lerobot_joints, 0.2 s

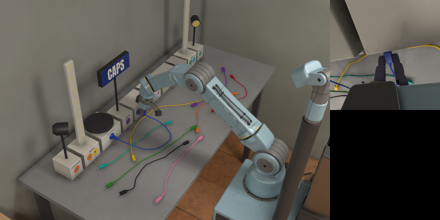R joints 0 50 -11 80 5 44 -29, 710 -65 51, 24 1 -97, 0 -100 -1, 15. Torso joints 465. Base. Camera -151 1123 1286, 40 -66 -64, -85 -53 1
{"j1.pos": 0.1, "j2.pos": 49.6, "j3.pos": -10.6, "j4.pos": 80.0, "j5.pos": 4.8, "j6.pos": 44.0, "j7.pos": -29.1, "grip.pos": 21, "t1.pos": 464.7, "forward.pos": 0.0, "left.pos": 0.0, "turn_left.pos": 0.0}

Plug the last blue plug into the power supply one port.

{"j1.pos": 0.1, "j2.pos": 50.3, "j3.pos": -10.7, "j4.pos": 78.7, "j5.pos": 4.5, "j6.pos": 44.8, "j7.pos": -29.0, "grip.pos": 0, "t1.pos": 464.7, "forward.pos": 0.0, "left.pos": 0.0, "turn_left.pos": 0.0}
